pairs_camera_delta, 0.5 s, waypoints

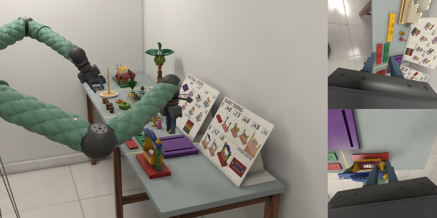R 31 93 1723, 1 94 33, 51 28 -81, 23. L -349 -110 2090, 45 78 44, 87 -49 -2, 38. Base. Camera 867, 0 -94 -33

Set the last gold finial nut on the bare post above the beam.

R: position x=-93 y=-49 z=+92 rotation rx=-0.2 ry=-25.0 rz=-8.5 grip=-23 | L: position x=+0 y=+0 z=+1
